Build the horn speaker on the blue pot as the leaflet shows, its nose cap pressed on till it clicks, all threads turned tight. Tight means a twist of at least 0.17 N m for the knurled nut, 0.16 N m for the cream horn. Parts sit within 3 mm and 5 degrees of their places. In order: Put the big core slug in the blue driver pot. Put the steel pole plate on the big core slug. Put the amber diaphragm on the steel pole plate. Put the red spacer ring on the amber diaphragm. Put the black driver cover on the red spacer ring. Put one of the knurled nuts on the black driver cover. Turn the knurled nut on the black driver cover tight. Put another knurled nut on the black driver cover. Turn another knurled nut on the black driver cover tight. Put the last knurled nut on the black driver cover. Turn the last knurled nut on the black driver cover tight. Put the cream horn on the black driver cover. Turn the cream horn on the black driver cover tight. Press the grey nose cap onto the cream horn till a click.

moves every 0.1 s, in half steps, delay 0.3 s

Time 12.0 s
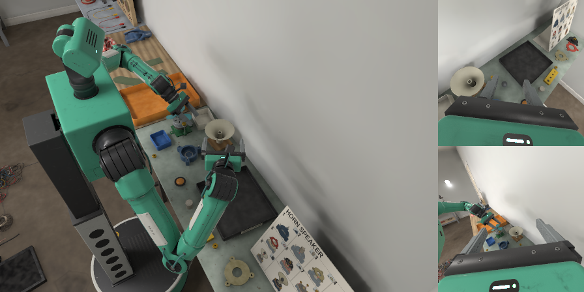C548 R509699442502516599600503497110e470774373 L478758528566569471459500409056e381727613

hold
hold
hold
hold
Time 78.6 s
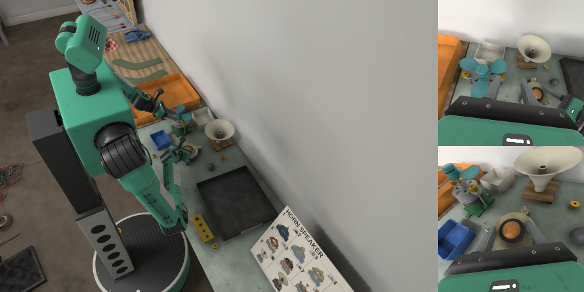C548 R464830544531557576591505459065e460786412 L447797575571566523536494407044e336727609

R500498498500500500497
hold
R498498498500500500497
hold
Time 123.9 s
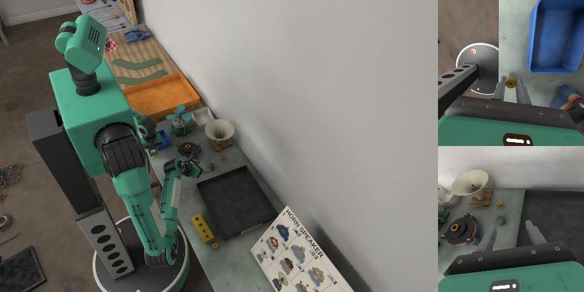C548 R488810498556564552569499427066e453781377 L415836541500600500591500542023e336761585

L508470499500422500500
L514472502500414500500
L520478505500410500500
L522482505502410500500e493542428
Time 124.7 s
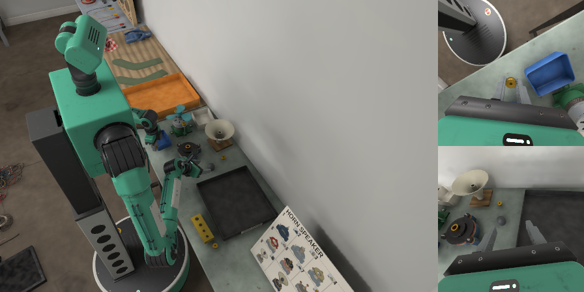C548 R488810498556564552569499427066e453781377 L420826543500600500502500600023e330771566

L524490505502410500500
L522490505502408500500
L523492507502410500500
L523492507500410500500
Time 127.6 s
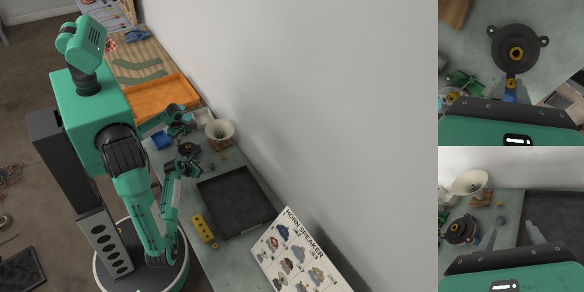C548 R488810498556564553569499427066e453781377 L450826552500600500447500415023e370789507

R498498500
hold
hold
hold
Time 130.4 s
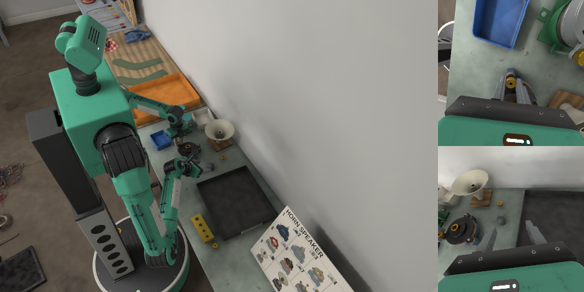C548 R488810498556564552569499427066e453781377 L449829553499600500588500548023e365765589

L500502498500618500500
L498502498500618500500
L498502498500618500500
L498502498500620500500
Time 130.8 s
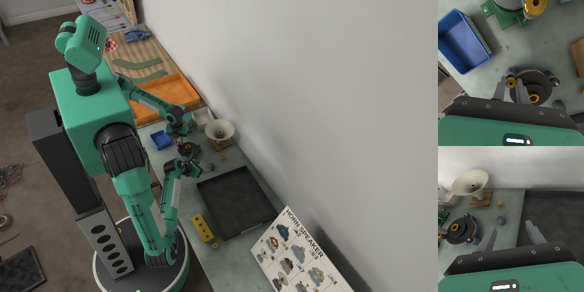C548 R488810498556564552569499427066e453781377 L450829553500600500595500468023e370757598

L498502498500618500500
L498502498500618500500
L498502498500610500500
L498502498500572500500
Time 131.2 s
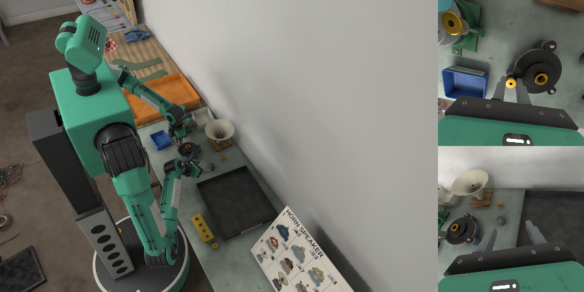C548 R488810498556564552569499427066e453781377 L450829553500600500539500408023e376750604

L498502498500528500500
hold
hold
L498502498500500500510
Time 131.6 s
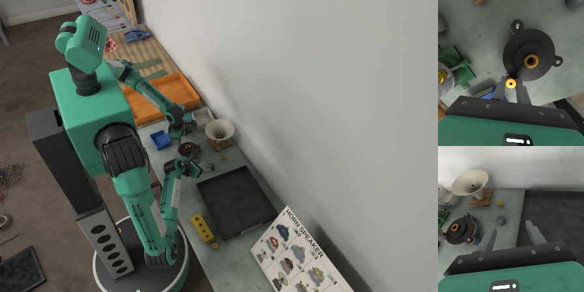C548 R488810498556564553569499427066e453781377 L450829553500600500488500401023e379746606

L498502498500500500508
L498502498
hold
L498498498500494500500
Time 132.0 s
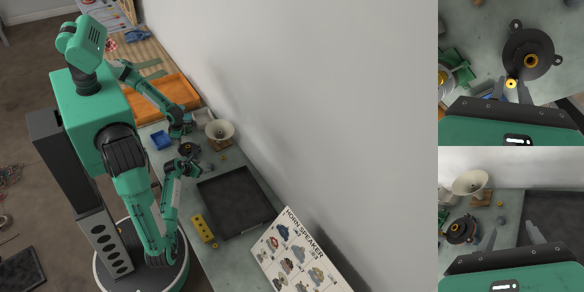C548 R488810498556564552569499427066e453781377 L450829553500600500488500401031e379746606

L498498498500454500500
L498498500500412500500
L498498500500390500500
L500498500500384500500e471538474
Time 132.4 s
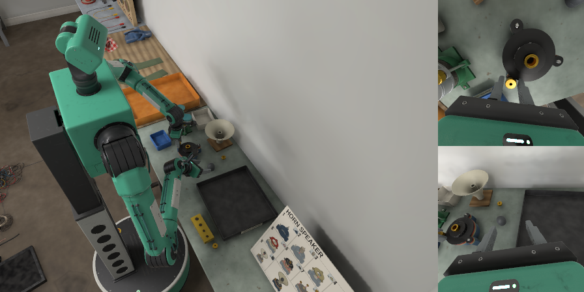C548 R488810498556564552569499427066e453781377 L450829553500600500501500400031e378747606

L500500500500382500500
L498500500502384500500
L498498500502384500500
L498498498500384500500
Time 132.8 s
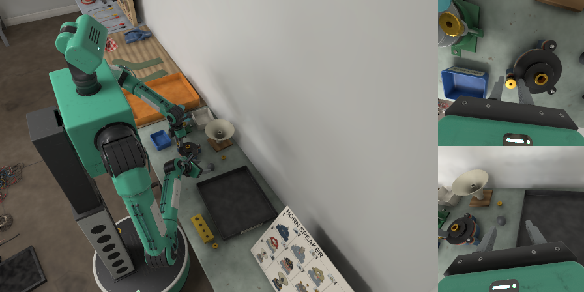C548 R488810498556564552569499428066e453781377 L450829553500600499573500432031e372754601

L498498500500382500500
L498498498502384500500
L498498498502382500500
L498498498500384500500
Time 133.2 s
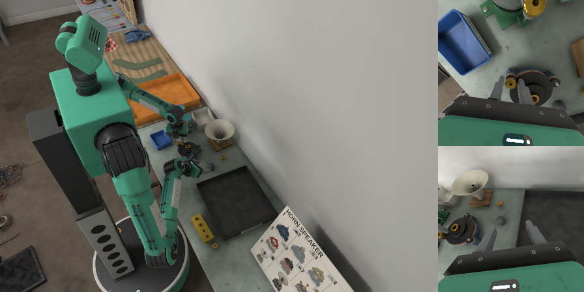C548 R488810498556564552569499428066e453781377 L450829553500600500600500508031e367761595

L498500500500384500500
L498500498500386500500e478544439
L498498498502386500500
L498498498502382500500
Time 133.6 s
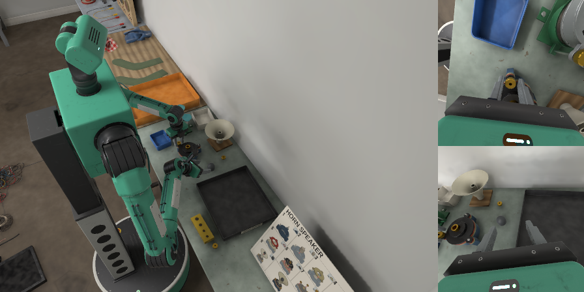C548 R488810498556564552569499428066e453781377 L449829553500600499560501580031e362769585

L500498498502382498500
L500500498502384498500
L498498498500386500500
L498498500500384500500
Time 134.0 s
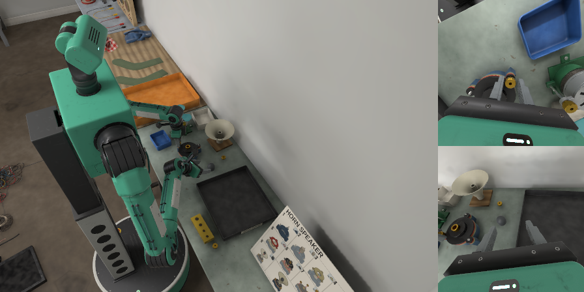C548 R488810498556564553569499428066e453781377 L449829553500600500481500598031e358778570

L498498500502384500500
L500498498502384500500
L500498498500384500500
L498500498500384500500
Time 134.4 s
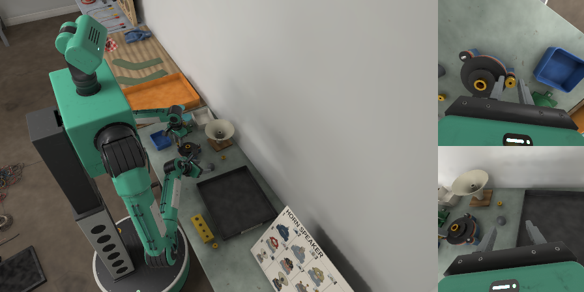C548 R488810498556564552569499427066e453781377 L449829553500600500415500553031e357786552

L498500500502384500500
L498498500502384500500e533508393
L500498500502386500500
L500498500502392500500
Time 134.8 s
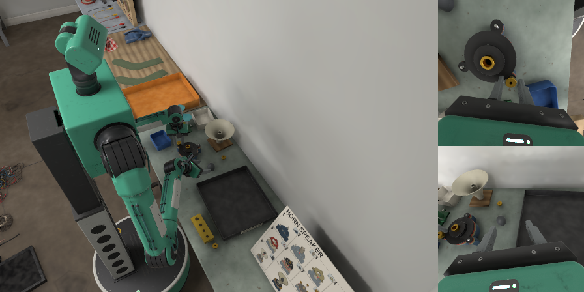C548 R488810498556564553569499427066e453781377 L449829553500600499404500472031e361790528

L500498498502432500500
L500498498502474500469
hold
L498500502
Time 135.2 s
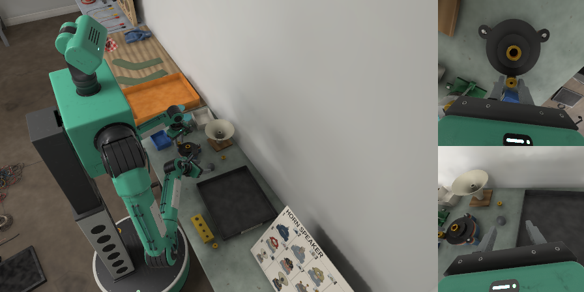C548 R488810498556564553569499427066e453781377 L449829553500600500446499416031e369790509

Le495500509
L498500502500508500500
L498500502500548498500
L500498502500590498500
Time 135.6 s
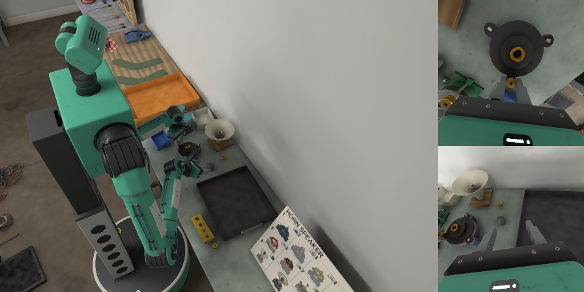C548 R488810498556564553569499427066e453781377 L449829553499600500447500415023e369790509

L500498502500612500500e459502610
L498498502500616500500
L498498502500618500500
L498498500500618500500
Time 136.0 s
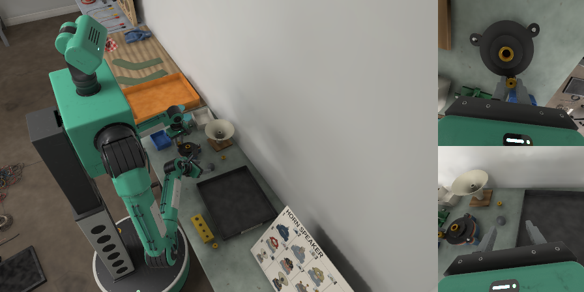C548 R488810498556564553569499428066e453781377 L449829553500600500412500452023e363790523

L498498500500618500500
L498498500500618500500e491472614
L498498500500618500500
L498498500500620500500
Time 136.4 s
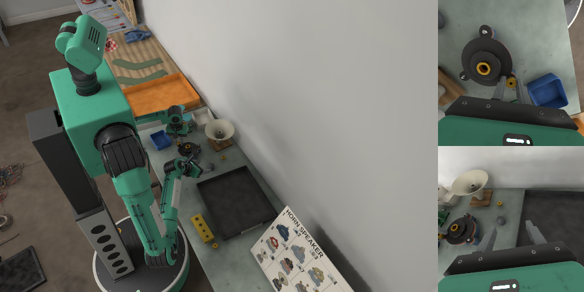C548 R488810498556564553569499428066e453781377 L449829553500600500406500533023e358787545

L498498500500620498500
L498498500500618498500
L498498500500618500500
L498498500500618500500
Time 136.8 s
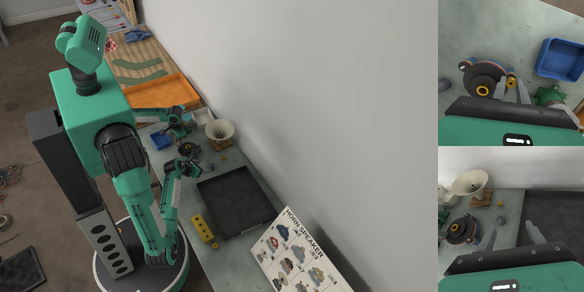C548 R488810498556564553569499428066e453781377 L450829553500600500462500593023e358780566

L498498500500618500500
L498498500500618500500
L498498500500618500500
L498498500500616500500
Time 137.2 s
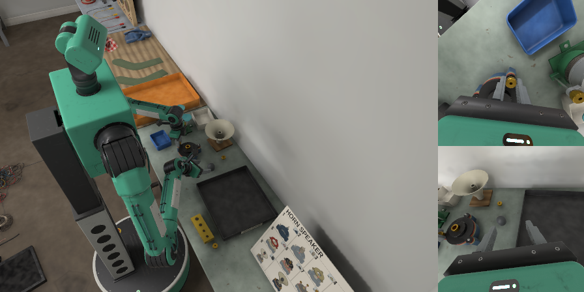C548 R488810498556564553569499427066e453781377 L450829553500600500543500590023e361771582

L498498500500618500500
L498498500502618500500
L498498500502618500500
L498498500500618500500
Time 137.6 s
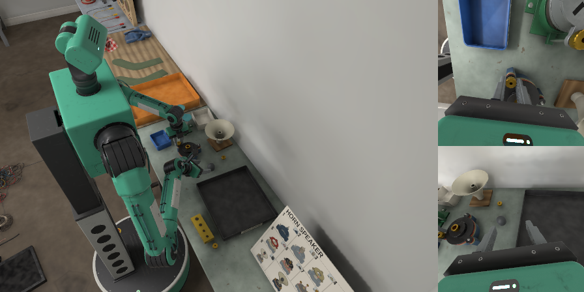C548 R488810498556564552569499427066e453781377 L449829553500600499596500529023e366763593

L498498500500616500500
L498498500500618500500
L498498500500616500500
L498498500500610500500
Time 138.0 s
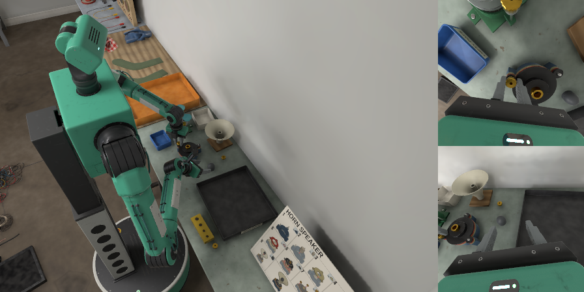C548 R488810498556564552569499427066e453781377 L449829553500600500585500448023e372755600

L498498500500570500500
L498498500500528500500
hold
hold
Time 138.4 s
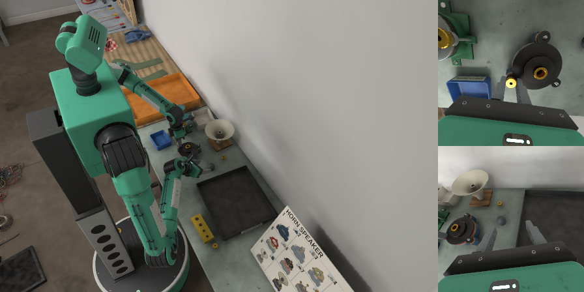C548 R488810498556564552569499427066e453781377 L449829553500600500531500405023e376749604

L498498500500498500510
L498498500500498500508
hold
hold
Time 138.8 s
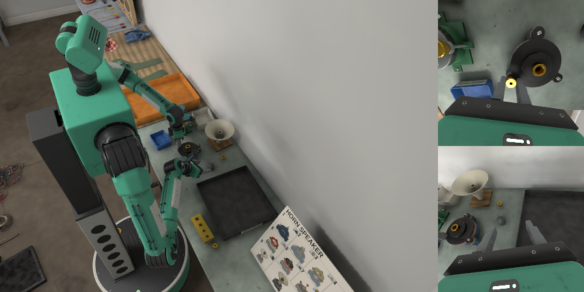C548 R488810498556564553569499427066e453781377 L449829553500600500528500404033e376749605

L500498498500492500500
L500498498500454500500
L500498498500412500500e479530479
L498500498500388500500
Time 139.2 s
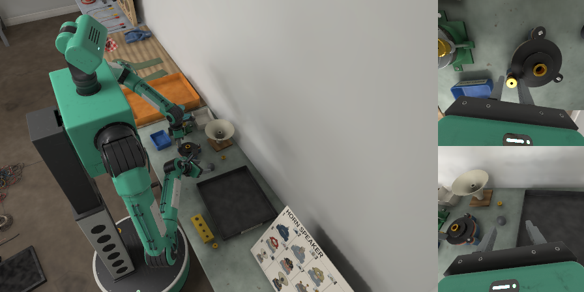C548 R488810498556564552569499428066e453781377 L449829553500600500530500405031e376749605

L496500499502386500500
L498498498502384500500
L500498498500384498500
L500498498500382500500
